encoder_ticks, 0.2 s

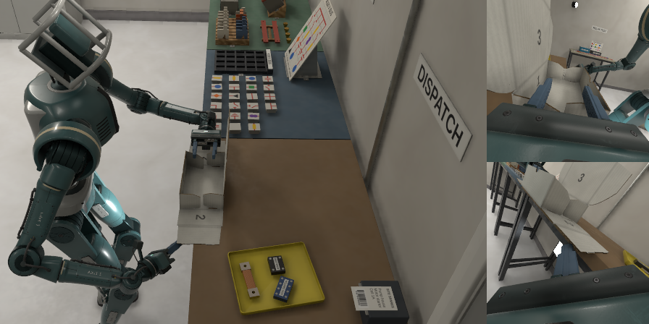R joints -34 32 11 101 -41 49 -159, 345 -279 881, 72 69 -2, 50 -50 71, 0. L joints 30 30 -39 81 -51 71 -90, 446 42 980, -14 -99 -3, -99 14 0, 59. Torso joints 453. Base. Camera 387 -1314 2125, 11 75 -66, 99 -12 3
1660,2408,2169,3195,1587,2610,235,0,2393,2389,1606,2968,1470,2851,1029,59,453,0,0,2048

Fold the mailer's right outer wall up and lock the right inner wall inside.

1658,2463,2173,3258,1523,2556,267,0,2390,2386,1603,2953,1466,2855,1022,60,453,0,0,2048
